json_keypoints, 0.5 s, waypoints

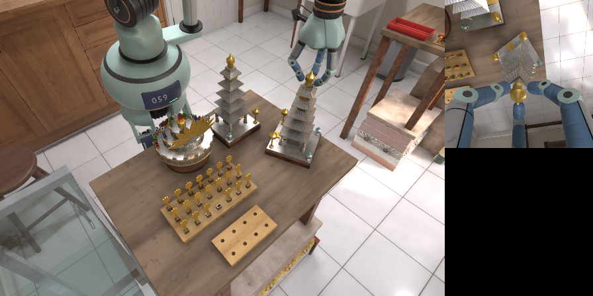R 473 264 260, 0 0 -100, 53 85 0, 29, tips 0 -22 146, 19 12 146, -20 11 146. Base. Camera 856 -201 655, -57 31 -76, 51 86 -3
{"arm": {"points": [473.6, 264.1, 379.9, 460.3, 243.3, 259.9, 486.5, 284.8, 259.9], "thumb": [0.0, -22.4, 146.1], "index": [19.2, 11.6, 146.1], "middle": [-19.6, 11.4, 146.2]}, "base": [0.0, 0.0, 0.000]}

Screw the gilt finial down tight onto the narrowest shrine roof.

{"arm": {"points": [473.8, 264.0, 379.7, 486.1, 242.8, 259.7, 461.1, 285.2, 259.7], "thumb": [0.0, -21.9, 146.1], "index": [19.2, 11.8, 146.1], "middle": [-19.1, 11.1, 146.2]}}
